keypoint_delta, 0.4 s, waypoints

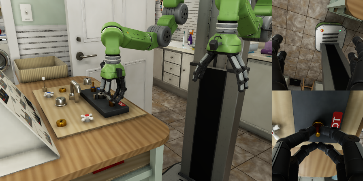R -87 334 831, 0 100 0, 79 0 62, 5, tips 18 -10 146, 18 11 146, -18 6 146, -18 -8 146. L 265 207 671, 0 100 0, -73 0 68, 126, tips 18 74 147, 18 -74 147, -18 -74 147, -18 74 147. Base. Camera 406, 0 34 94, 100 -1 0

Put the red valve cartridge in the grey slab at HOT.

R499487501490501490512501508t500491500i500509500m500511500r500491500 L500500500500500500500500500 B500500500
